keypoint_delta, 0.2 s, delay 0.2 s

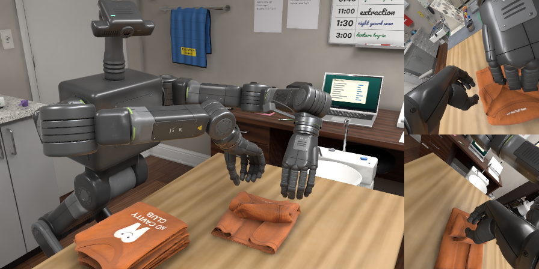R 92 433 854, 6 100 0, 65 -4 76, 15, tips 16 34 123, 21 63 125, 4 65 125, -12 66 121, -28 68 109. L 205 432 793, -4 100 6, 38 -4 93, 22, tips 16 -30 124, 21 -66 125, 4 -67 125, -13 -67 121, -28 -68 109. Base. Camera 543, -1 34 94, 100 2 0

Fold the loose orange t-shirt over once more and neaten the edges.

R489504509498501505518497503t499495501i500503500m500501500r500500500l500500500 L515502496492497510508502515t500495499i500501500m500501501r500500500l500500500 B500500500
